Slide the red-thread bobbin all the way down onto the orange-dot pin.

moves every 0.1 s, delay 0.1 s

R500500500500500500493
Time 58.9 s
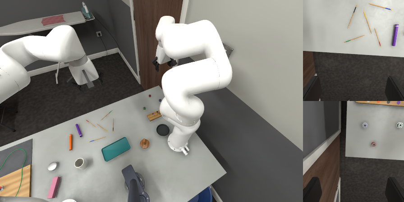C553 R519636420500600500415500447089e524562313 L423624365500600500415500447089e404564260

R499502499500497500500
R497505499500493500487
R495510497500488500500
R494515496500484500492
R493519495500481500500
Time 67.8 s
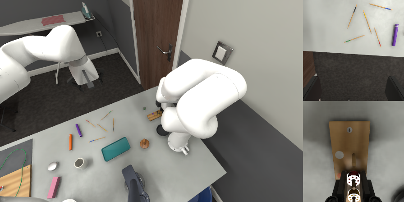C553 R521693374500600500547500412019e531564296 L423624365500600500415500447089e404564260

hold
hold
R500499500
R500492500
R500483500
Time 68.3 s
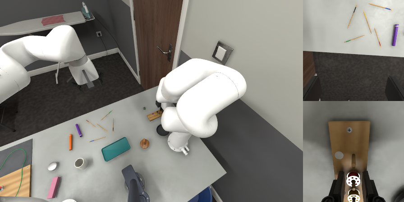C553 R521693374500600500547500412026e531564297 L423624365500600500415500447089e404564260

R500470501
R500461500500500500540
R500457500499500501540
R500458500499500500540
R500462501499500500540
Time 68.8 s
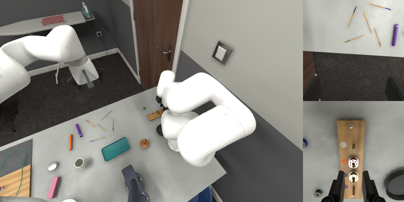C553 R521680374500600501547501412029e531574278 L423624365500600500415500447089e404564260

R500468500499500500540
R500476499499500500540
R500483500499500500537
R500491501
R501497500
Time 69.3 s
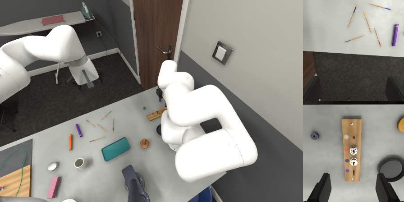C553 R521665374500600501547501412070e530581270 L423624365500600500415500447089e404564260

hold
hold
hold
hold
hold
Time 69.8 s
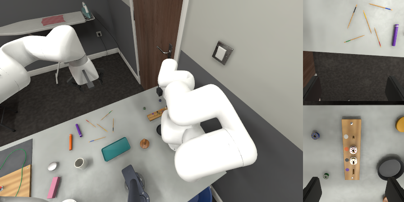C553 R521665374500600500547500412089e530580270 L423624365500600500415500447089e404564260

hold
hold
hold
hold
hold
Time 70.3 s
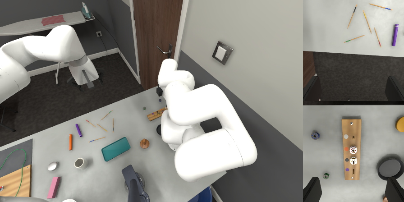C553 R521665374500600500547500412089e530580270 L423624365500600500415500447089e404564260

done
